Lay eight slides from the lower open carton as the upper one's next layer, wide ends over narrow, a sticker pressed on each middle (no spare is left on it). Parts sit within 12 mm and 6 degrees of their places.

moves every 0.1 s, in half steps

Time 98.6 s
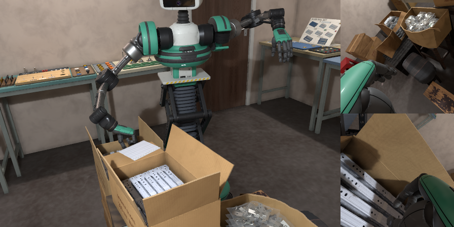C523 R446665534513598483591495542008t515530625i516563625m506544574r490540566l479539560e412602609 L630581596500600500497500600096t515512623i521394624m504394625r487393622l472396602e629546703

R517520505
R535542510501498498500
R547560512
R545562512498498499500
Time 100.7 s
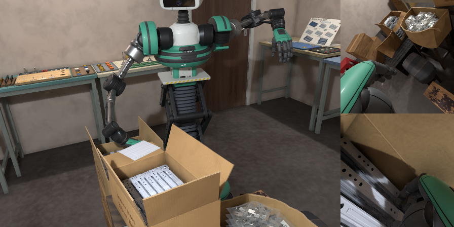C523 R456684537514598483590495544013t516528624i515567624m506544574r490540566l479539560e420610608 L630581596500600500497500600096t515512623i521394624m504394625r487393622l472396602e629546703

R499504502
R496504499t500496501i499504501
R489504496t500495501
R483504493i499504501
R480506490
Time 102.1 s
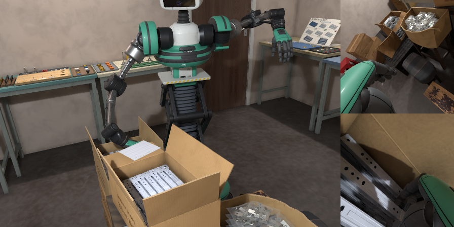C523 R455686537514597483590494544013t514526625i515565625m506544574r490540566l479539560e421611607 L630581596500600500497500600096t515512623i521394624m504394625r487393622l472396602e629546703

Rt503529490i504476491m500500497r500500497l500500497
Rt506542480i507464481l501500497
Ri507462480m500500497r500500497
Rt506539480i508461479m500500497r500500497l501501498
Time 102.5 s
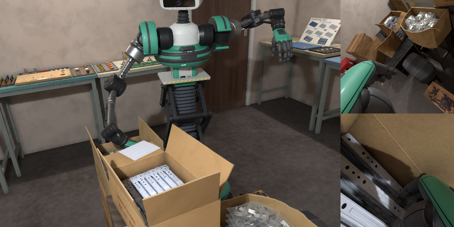C523 R455686537514597483590494544008t514531624i515564625m506544571r490540563l479539557e422611607 L630581596500600500497500600096t515512623i521394624m504394625r487393622l472396602e629546703

Ri508462480m500500497l501501498
Rm500500497r500500497l500500498
Rm500500497r500500497l500500498
hold
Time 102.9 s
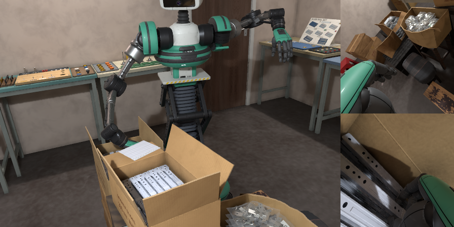C523 R455686537514597483590494544008t514531624i515565625m506544567r490540560l479540554e422611607 L630581596500600500497500600096t515512623i521394624m504394625r487393622l472396602e629546703

R500498500t506538481m500500497r500501497l500501498
R500474500
R493454497500504500500t506537482i508462480m500500497l500501498
R478446491498510499500t505537482m500501498r499501499
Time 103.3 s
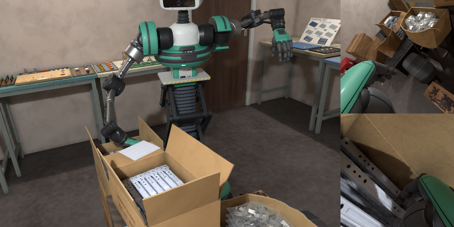C523 R454682536514598483590495543008t515531624i515565625m506544564r490541557l478541552e419609608 L630581595500600500497500600096t515512623i521394624m504394625r487393622l472396602e629546703

R460458488500516500500t505539481i508461479l500501499
R441476481500524500500r500501499
R435498478499526497500t509539481r500502499
R455522484499518497500
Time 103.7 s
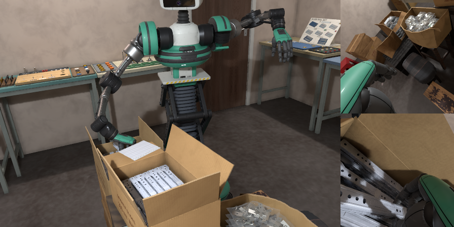C523 R443677533512597481596494529007t506532623i517564625m506545563r490542556l478542551e415607610 L630581596500600500497500600096t515512623i521394624m504394625r487393622l472396602e629546703

R477530493500510500500t517538481
R494518498
hold
hold
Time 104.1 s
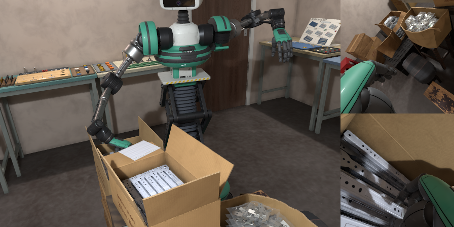C523 R441681532511597480597494525009t512531624i516564625m506545563r490543556l478542551e417608609 L630581596500600500497500600096t515512623i521394624m504394625r487393622l472396602e629546703

hold
R500502500t506526490i503475490
Rt501505499i500495499
Rt500499500i501501500
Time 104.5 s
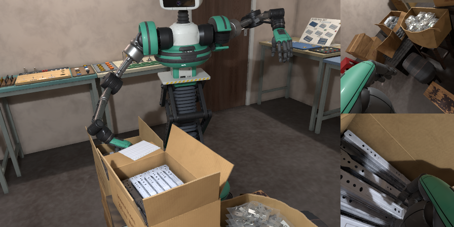C523 R441681532511597480597494525010t511529624i515564625m506545563r490543556l478542551e417608609 L630581596500600500497500600096t515512623i521394624m504394625r487393622l472396602e629546703

Rt501499500i501502500
Rt501499500i501502500
Rt501499500i501502500
Rt501498499i501502500
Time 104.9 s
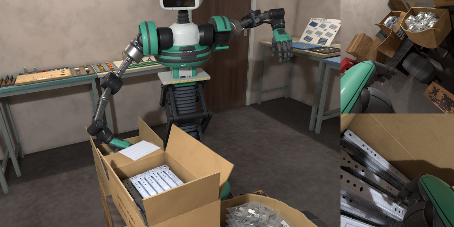C523 R441681532511597480597494525014t512527624i516567625m506545563r490543556l478542551e417608609 L630581595500600500497500600096t515512623i521394624m504394625r487393622l472396602e629546703

hold
Rt500499500i499499500
Rt501498500i499499500m500499505r500498504l501498502
R500500500500498500500t502499501m500499506r500499504l500499503
R500500500499494502500i499501501m500500506r500498507l501498506
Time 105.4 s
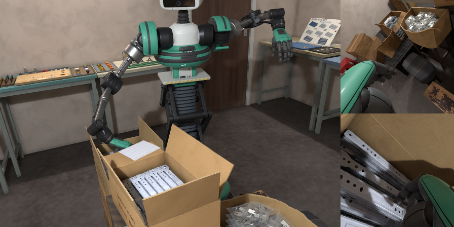C523 R441681532511597480597494525015t512525624i516567625m506544565r490542558l478541552e417608609 L630581596500600500497500600096t515512623i521394624m504394625r487393622l472396602e629546703

R501500498499490504500t502500501m500500503r500500504l500500504
R501500498499488504500m500500502r500500504l500500502
R502500501500488504500m500500502r500500502l500500502
R502500501500488504500m500500502r500500502
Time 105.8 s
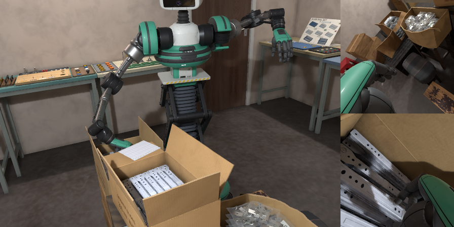C523 R441681532510598481594497533016t515525625i515569626m506544570r490541564l478540557e418607607 L630581596500600500497500600096t515512623i521394624m504394625r487393622l472396602e629546703

R502500501499488504500m500500502
R503500499499490504500m500500502r500499501l500500501
R501500498499490502500m500500502r500499501
R500500500i500500499m500500502
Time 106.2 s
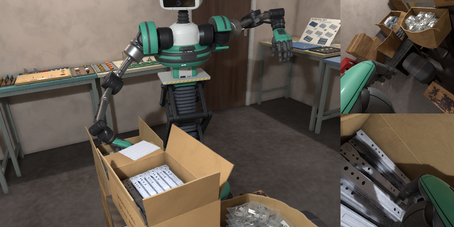C523 R441681532509598481591499540016t515525625i515569626m506543572r490540565l478540559e419607605 L630581596500600500497500600096t515512623i521394624m504394625r487393622l472396602e629546703

Rm500500502
Rl501499501
hold
Rt501506500i500497501
Ri500491501
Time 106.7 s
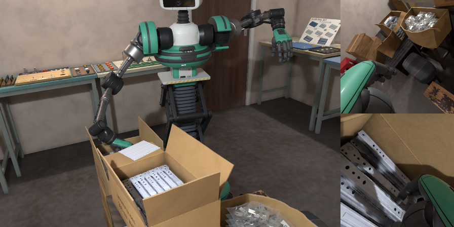C523 R441681532510598481591499541015t515526625i515568625m506543574r490540566l479539560e419607605 L630581596500600500497500600096t515512623i521394624m504394625r487393622l472396602e629546703

Rt500503499i500493500
Rt501509497i501493497m500500499l500500499
Rt502525491i504479491m500500497r500500497l500500498
Rt504538483i506468483l501500497
